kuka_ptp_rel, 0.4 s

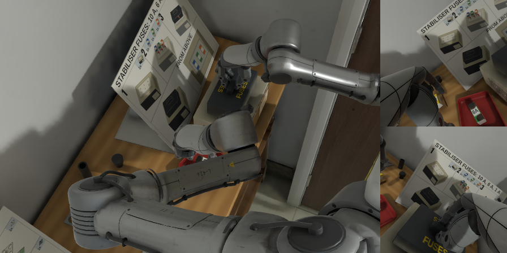R joints 14 22 -29 110 16 -72 18, 591 -164 965, 2 1 -100, 93 37 3, 7, tips 17 39 134, 25 63 136, 7 63 135, -11 63 131. L joints 60 30 -103 113 22 -92 132, 521 48 943, 1 -1 -100, -93 -36 0, 43, tips 12 -10 134, 16 -91 136, 7 -47 80, -11 -44 71. Torso joints 930. Camera 60 445 2019, 41 -35 -84, -70 -71 -5

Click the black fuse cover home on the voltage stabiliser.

R: GRIP(9.6)
R: SET_thumb({thumb_x -5.0, thumb_y -41.1, thumb_z 21.0})
R: SET_index({index_x 3.5, index_y 27.5, index_z 12.2})
R: SET_middle({middle_x 1.1, middle_y 13.3, middle_z 5.4})
R: SET_ring({ring_x 0.0, ring_y 7.1, ring_z 2.1})
L: GRIP(42.6)
